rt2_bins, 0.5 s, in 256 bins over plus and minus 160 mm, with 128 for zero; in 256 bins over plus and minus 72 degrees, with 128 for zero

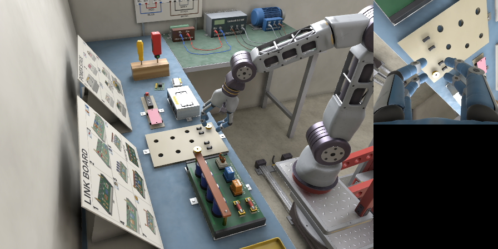R 708 -165 78, 28 -17 -95, 82 -46 33, 34, tips 18 -25 146, 18 25 146, -18 25 146, -18 -25 146. Base. Camera 1037 591 715, -23 -75 -62, -96 29 0

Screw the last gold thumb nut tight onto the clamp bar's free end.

0 106 105 118 108 139 187 185 128 128 128 128 128 128 128 128 128 128 128 128 128 128 128
